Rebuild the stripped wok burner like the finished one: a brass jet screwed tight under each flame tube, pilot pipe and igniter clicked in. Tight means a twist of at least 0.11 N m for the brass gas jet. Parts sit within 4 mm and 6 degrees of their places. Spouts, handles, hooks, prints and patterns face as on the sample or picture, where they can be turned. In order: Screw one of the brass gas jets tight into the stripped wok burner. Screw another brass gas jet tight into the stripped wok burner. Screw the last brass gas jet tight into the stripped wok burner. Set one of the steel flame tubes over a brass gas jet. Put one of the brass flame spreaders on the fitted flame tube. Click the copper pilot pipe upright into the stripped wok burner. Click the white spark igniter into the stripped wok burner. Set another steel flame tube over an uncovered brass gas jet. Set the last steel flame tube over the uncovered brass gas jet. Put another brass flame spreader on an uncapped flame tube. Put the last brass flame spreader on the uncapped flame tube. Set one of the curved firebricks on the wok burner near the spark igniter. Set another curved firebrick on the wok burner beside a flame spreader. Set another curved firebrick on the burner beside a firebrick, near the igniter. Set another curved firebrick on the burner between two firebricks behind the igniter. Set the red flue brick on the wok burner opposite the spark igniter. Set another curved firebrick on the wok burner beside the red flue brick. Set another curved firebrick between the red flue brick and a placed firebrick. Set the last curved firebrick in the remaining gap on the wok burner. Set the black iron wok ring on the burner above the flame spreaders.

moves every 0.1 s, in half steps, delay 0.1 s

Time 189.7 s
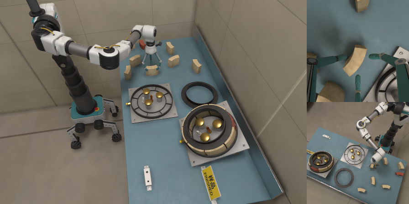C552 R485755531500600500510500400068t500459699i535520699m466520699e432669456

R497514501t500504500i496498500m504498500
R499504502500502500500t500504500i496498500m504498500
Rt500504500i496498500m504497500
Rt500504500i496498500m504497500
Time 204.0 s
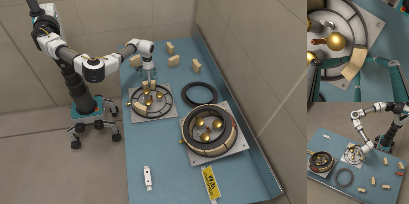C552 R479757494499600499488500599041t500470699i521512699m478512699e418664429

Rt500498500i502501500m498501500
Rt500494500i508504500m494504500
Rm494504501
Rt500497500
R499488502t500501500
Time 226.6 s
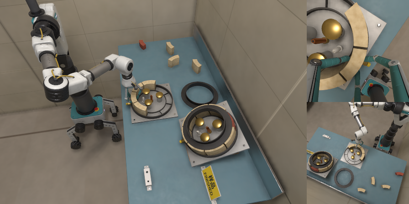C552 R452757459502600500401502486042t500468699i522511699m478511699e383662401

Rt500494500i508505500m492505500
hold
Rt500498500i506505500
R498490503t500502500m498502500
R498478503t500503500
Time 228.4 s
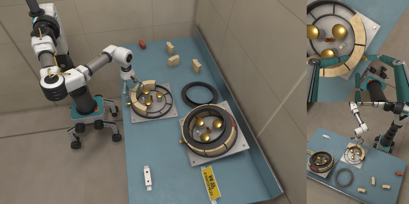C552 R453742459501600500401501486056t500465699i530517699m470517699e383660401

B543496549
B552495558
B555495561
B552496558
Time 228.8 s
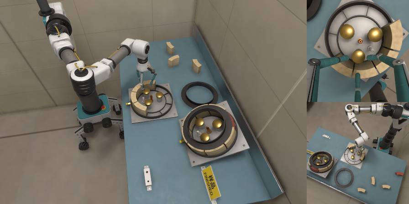C552 R479742479500600500404501472056t500465699i530517699m470517699e418660411

R493496503500500500500 B543496549
B530497534
B514499516
R492494498
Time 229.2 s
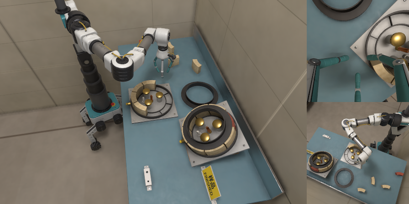C552 R505743504500600500409500459056t500465699i530517699m470517699e454660428

hold
hold
hold
hold
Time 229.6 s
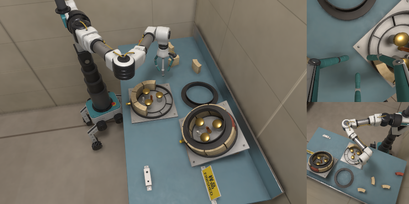C552 R505742505500600500409500458056t500465699i530517699m470517699e455660429

hold
hold
hold
R498484503
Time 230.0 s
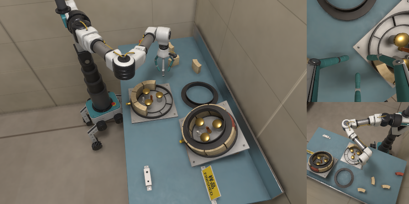C552 R505742505500600501409500458056t500465699i530517699m470517699e455660428

R494470513
R487458544501500498500
R478458578502500497500t500497500i503502500m497502500
R470472615500500496500
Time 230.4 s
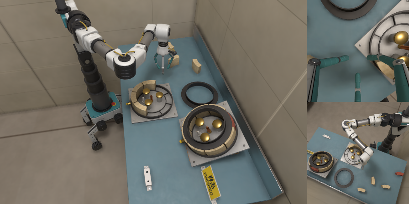C552 R504737511501600501409501458057t500465699i531517699m470517699e458659431

R460490638501502494500t500497500
R456506649e573504584
R453512649503500495500e571506595
R450514647503500495500e568506603
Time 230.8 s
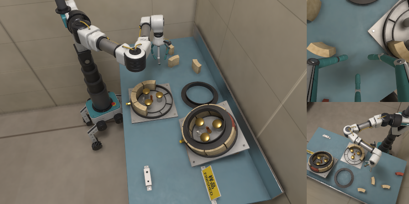C552 R499737532504600501409504459063t500462699i533519699m468518699e467660442

R447514648504500493500
R445512647504502493500
R442514645
R440514644503500495500
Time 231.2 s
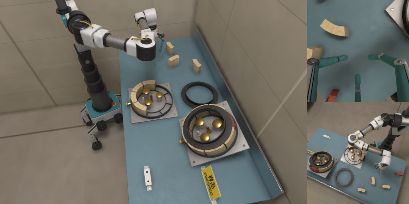C552 R489740561507600503409508460063t500462699i533519699m467518699e482662468

R437514645504500493500
R434514642504500493500
R431514640504500493500e515516640
R429514639503500495500e506514644
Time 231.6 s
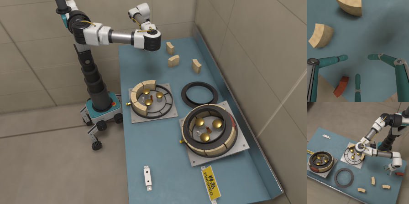C552 R481742583511599504409511460063t500462699i533519699m467518699e487665487

R427516638503500495500e496514645
R426524636503502495500
R428532629504502493500
R438550605
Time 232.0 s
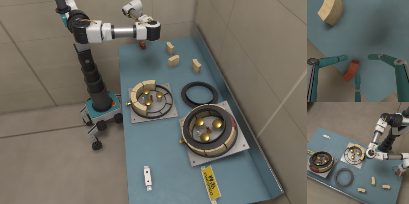C552 R469746607514599505409515460063t500462699i533519699m467518699e487667513

R452564578503500495500
R471564543
R485552521
R494530506
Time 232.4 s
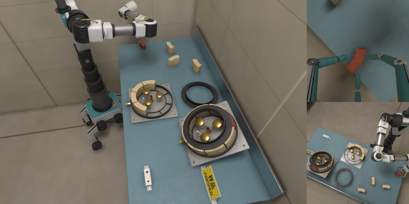C552 R462757620516599506410517461063t500462699i533519699m467518699e482675530

hold
hold
R497498501
hold
hold
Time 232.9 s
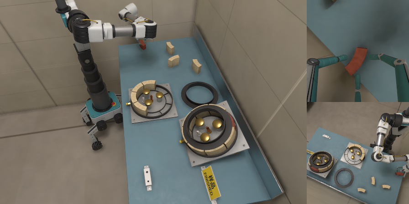C552 R461759620516598507410517461063t500462699i533519699m467518699e482677530

R497508501
R496518502502500501500t500502500i498499500m502499500
R495528501t500505500i496498500m504498500
R497528501
R497522501t500505500i496498500m504498500
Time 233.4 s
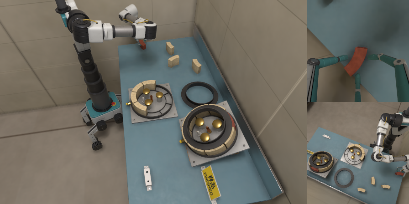C552 R461763620516599507410517461057t500465699i531517699m470517699e481679530

R497514501500502500500t500505500i496498500m504498500
Ri496498500
R497500501500500500500t500504500i496498500m504498500
Rt500504500i496498500m504498500
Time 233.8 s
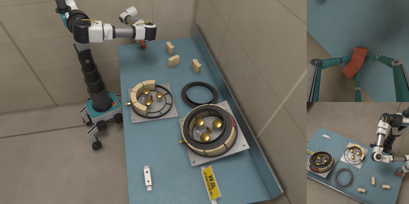C552 R461765620516599507409517462048t500470699i527515699m474515699e481680530

Rt500504500i496498500
Rt500499500i500500501m499500500
Rt500506498i492495498m508495498
Rt500513496i484490495m516490495
Rt500519494i478486491m523486492
Ri480487493m520487493
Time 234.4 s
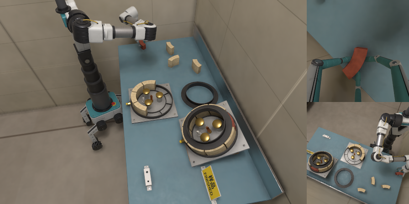C552 R461765620515599507409517461040t500473699i522514699m477514699e481680530

R497496501t500518495
R498482499500504500500
R499464497500510500500i482486493m518486493
R506436483503524502500
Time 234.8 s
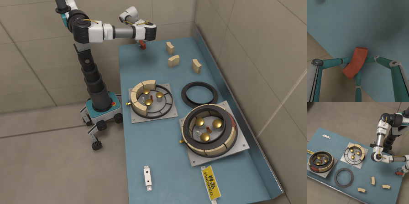C552 R461764620515599507409517462038t500474698i521514699m479514699e481679530

R514416462505540503500
R528420431507560507500
R540440405508574510500e526482392
R550466380508584514500i483485493m518485493
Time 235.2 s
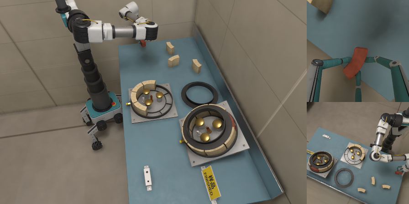C552 R465752612514599507402515488038t500474698i521514699m479514698e485675518

R554484366508588514500
R556492358505590515500
R556496358503590514500
R556496358503590514500
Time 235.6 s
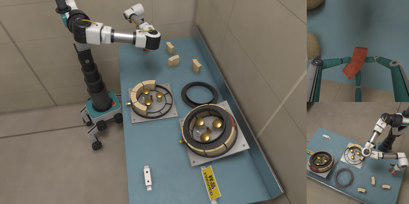C552 R474749589509599506408506540038t500474698i521513699m479514698e486676492

R554496357502590513500i483484493m517484493e472492350
R553496356500590512500e465482354
R552496358498590511500
R552496358498590511500
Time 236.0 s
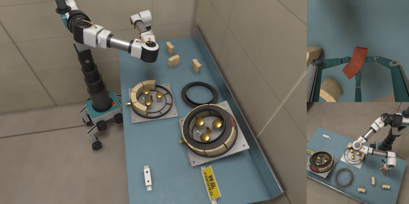C552 R482749567504600504437499577038t500474698i521513699m479513698e482675473

R552496358497590512500
R551496355495590511500
R551496355494588510500
R550496357492588509500
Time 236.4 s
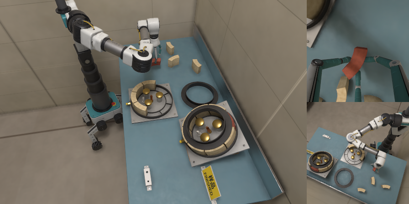C552 R491749542498600503486497599038t500474698i521513699m479513698e473672451

R548496356492590509500t500517495i484484493m516484493
R548496356490590508500
R547496355490590508500
R547494355488588509500
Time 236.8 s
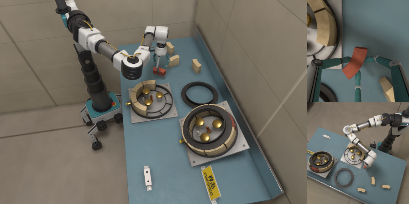C552 R501749513492600501545503589038t500473698i521512698m479512698e459667432

R545496354486588508500
R546496352486584508500
R545498354487582506500
R538504369485576505500t500518496i485485494m515484494
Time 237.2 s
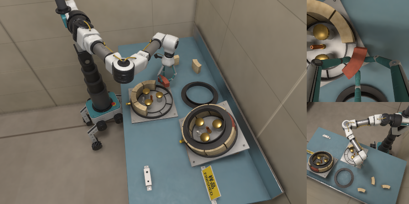C552 R508749490487599499580511559038t500472698i521512698m479512698e452664427

R530514389485570505500
R520520425489550503500
R512520458493530500500
R503514483
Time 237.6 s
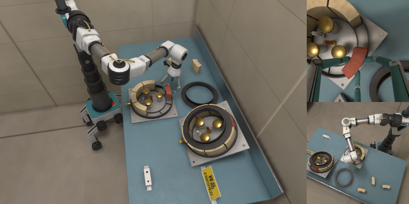C552 R514752470483599498597517520038t500472699i521512698m478511698e449663424

Rt500519495i486485494
hold
R496496502500500500500
hold
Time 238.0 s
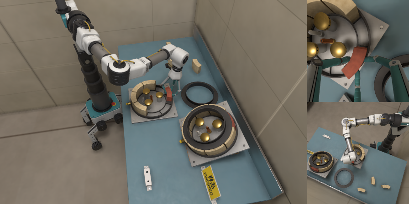C552 R514754467483599497597517514038t500472699i521511698m479511698e448663423

hold
R498506503i487485494m514485494
R498518503498502499500
R498530503
R499534502e509500505
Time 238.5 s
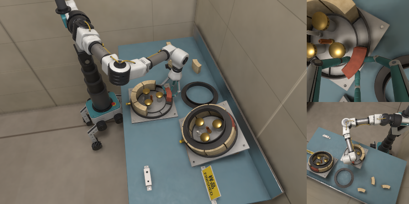C552 R514756468483599497598517514038t500472699i521511698m478511698e449663424

R497532501e507502507
R497524501
hold
R497504501i488484495m513485495
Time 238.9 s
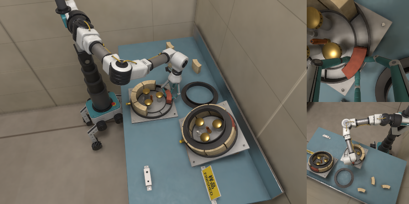C552 R514763468483599497598517513038t500471699i521511698m478511698e450664425

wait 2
Rt500510498i494492498m507493498
Rt500501500i499500500m499500500
R497498501t500499500i500501500
Rt500499500i501501500m499501500
Rt500498500i502501500m498501500
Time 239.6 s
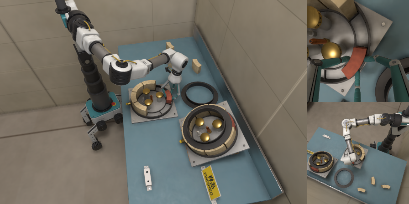C552 R515763468483599497598517513042t500470699i522512699m477512699e450664425

hold
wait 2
R496482502t500502500i502501500
R496464502
R498432503t500501500i503502500m498502500
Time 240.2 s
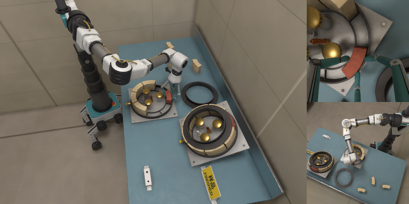C552 R515761468483599497598517513045t500469699i525513699m475513699e450664425

R499410513501496498500
R501422548505472499500t500499500i502502500
R507450589509444496500t500497500i503502501m497502501
R510478621511424497500t500492500i507505501m492505501
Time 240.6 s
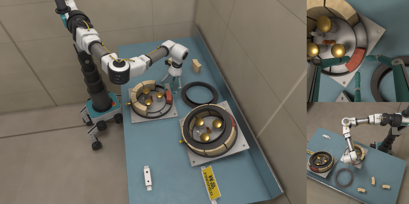C552 R515748475485599497595515527050t500468699i528515699m473515699e451662425

R513490632512418496500t500490500i509506500m491506500
R512494638512416496500i507505500m493505500e561518558
R512496638512414496500e560516563
R512498638510414495500e562518571
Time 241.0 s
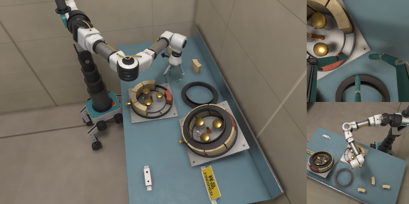C552 R518747498489599498570510571071t500458699i536521699m464521699e461666435

R512498638510414495500e560516574
R512498638509416494500
R512496638509416494500
R512498638507414493500
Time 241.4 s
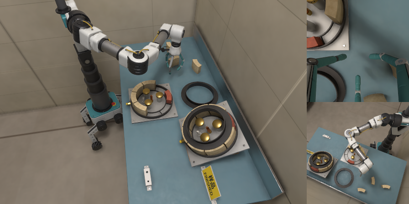C552 R521748519493600498532504595071t500458699i536521699m464521699e470668445

R512498638507414493500
R513498637506414494500
R512498634504416493500
R509502623504422493500
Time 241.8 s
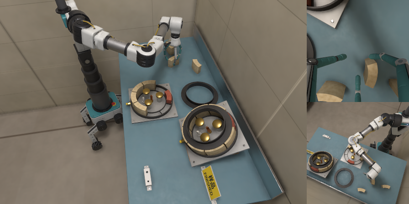C552 R524748543496600499481500598071t500458699i536521699m464521699e479671462

R506510605504432493500e525506581
R503520568503456495500
R502526534
R498522511501494498500
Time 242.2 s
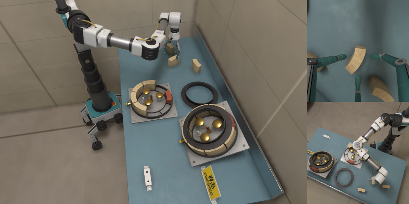C552 R526750559500600500447500585071t500458699i536521699m464521699e484672477

hold
hold
hold
hold
hold
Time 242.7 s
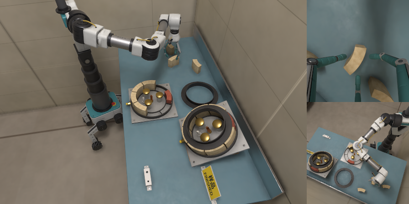C552 R526753560500600500446500584071t500458699i536521699m464521699e484674478

hold
R498498499
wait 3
R496508502
R496520502t500502500i498499500m502499500
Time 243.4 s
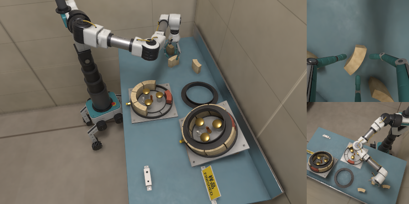C552 R526753560500600500446500584071t500458699i536521699m464521699e484674478

R496530502t500505500i496498500m504497500
R497530501
R497522501t500505500i496497500m504497500
R498512499t500505500i496497500m504498500
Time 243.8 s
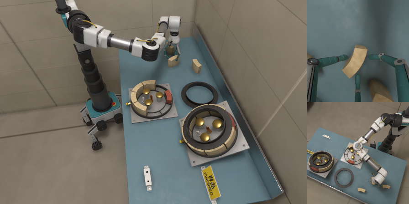C552 R526757560500600500446500584063t500462699i533519699m467519699e484676478

Rt500505500i496497500m504498500
R497500501498502499500t500505500i496498500m504498500
Rt500505500i495498500m504498500
R497498501500500500500t500505500i495498500m504498500
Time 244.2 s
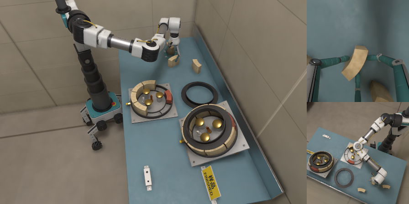C552 R526759560500600500446500584053t500468699i529516700m471516699e483677479

R497498501500498500500t500505500i496498500m504498500
Rt500499500i496497500m504498500
Rt500498500i496497500m504497500
Rt500505499i495497499m505497499
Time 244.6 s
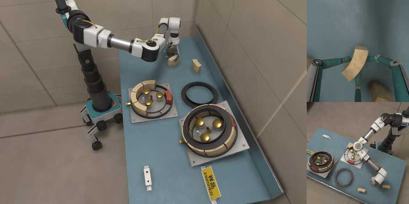C552 R526759560500600500446500584044t500472700i524514700m475515700e484677479

Rt500515496i485491495m515491495
Rt500524493i475485490m525485490
R497488501500502500500t500524492i472483488m528483488
R497472501500504500500i474482489m526482489
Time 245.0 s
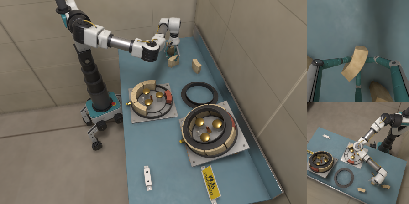C552 R526759560500600500446500584037t500474699i520513699m480514699e484677479

R498442496500510500500t500523493
R497408489500516500500i476482490m524482490
R493390470500532500500
R488394446500552500500e491456445
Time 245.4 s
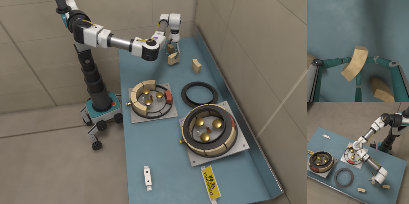C552 R526747558500600500455500589036t500474698i519513698m480514698e484672476

R483420417500570500500e480464422
R480450394500582500500e467478405
R478474379500588500500i476481490m524481490e455486393
R477488369499592502500e446490389
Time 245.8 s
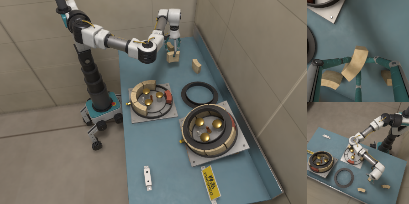C552 R524737544500600500492500600036t500474698i519513698m480514698e481668465

R477494364499592502500e441488394
R476494363499592502500e432484393
R476494363498592499500i477480490m523481490
R476494363498592499500
